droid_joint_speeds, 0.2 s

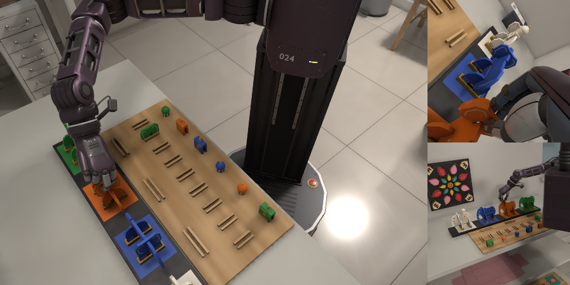R joints 97 78 -109 94 113 -39 -54, 501 -351 916, 21 -10 -97, 60 80 5, 2, tips 13 31 104, 20 45 105, 6 46 105, -9 36 47, -18 35 42. Torso joints 634. Base. Camera 791 -8 1536, -59 -19 -79, -29 96 -1

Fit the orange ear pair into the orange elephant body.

[0.00, 0.00, 0.00, 0.00, 0.00, 0.00, 0.00, 1.00, -0.003, -0.030, 0.010, 0.005, 0.014, 0.003, -0.003, 0.006, 0.003, 0.000, 0.000, 0.000, 0.000, 0.000, 0.000, 0.000, 0.000, 0.000, 0.00]
